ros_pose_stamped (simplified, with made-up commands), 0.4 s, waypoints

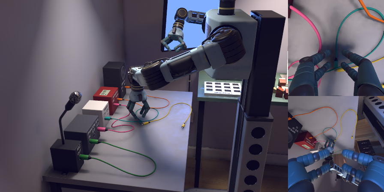R 270 -326 284, 20 58 -79, -95 33 0, 23, tips 19 -20 109, 19 20 109, -19 20 109, -19 -20 109. L 426 -72 33, 0 1 -100, -90 -43 0, 25, tips 19 21 131, 19 -20 131, -19 -20 131, -19 20 131. Base. Camera 240 1222 717, 11 -91 -41, -99 -11 -2
right_pose: {position: {x: 0.2698, y: -0.3259, z: 0.2841}, orientation: {x: -0.548, y: 0.771, z: 0.190, w: 0.263}}
right_gripper: {position: 0.0234}
right_thumb: {thumb_x: 0.0186, thumb_y: -0.0200, thumb_z: 0.1090}
right_index: {index_x: 0.0186, index_y: 0.0197, index_z: 0.1090}
right_middle: {middle_x: -0.0186, middle_y: 0.0204, middle_z: 0.1088}
right_ring: {ring_x: -0.0186, ring_y: -0.0199, ring_z: 0.1090}
left_pose: {position: {x: 0.4255, y: -0.0724, z: 0.0335}, orientation: {x: -0.845, y: 0.534, z: 0.002, w: 0.004}}
left_gripper: {position: 0.0249}
left_thumb: {thumb_x: 0.0190, thumb_y: 0.0208, thumb_z: 0.1310}
left_index: {index_x: 0.0186, index_y: -0.0203, index_z: 0.1307}
left_middle: {middle_x: -0.0186, middle_y: -0.0203, middle_z: 0.1309}
left_ring: {ring_x: -0.0186, ring_y: 0.0203, ring_z: 0.1308}
base: {forward: 0.0000, left: 0.0000, turn_left: 0.000}

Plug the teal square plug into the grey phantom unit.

right_pose: {position: {x: 0.2697, y: -0.3259, z: 0.2841}, orientation: {x: -0.548, y: 0.771, z: 0.190, w: 0.263}}
right_index: {index_x: 0.0186, index_y: 0.0196, index_z: 0.1091}
right_middle: {middle_x: -0.0186, middle_y: 0.0212, middle_z: 0.1085}
right_ring: {ring_x: -0.0186, ring_y: -0.0200, ring_z: 0.1089}
left_pose: {position: {x: 0.4232, y: -0.0689, z: 0.0154}, orientation: {x: -0.845, y: 0.534, z: 0.000, w: 0.004}}
left_gripper: {position: 0.0255}
left_thumb: {thumb_x: 0.0190, thumb_y: 0.0211, thumb_z: 0.1311}
left_index: {index_x: 0.0186, index_y: -0.0208, index_z: 0.1309}
left_middle: {middle_x: -0.0186, middle_y: -0.0204, middle_z: 0.1313}
left_ring: {ring_x: -0.0186, ring_y: 0.0208, ring_z: 0.1309}
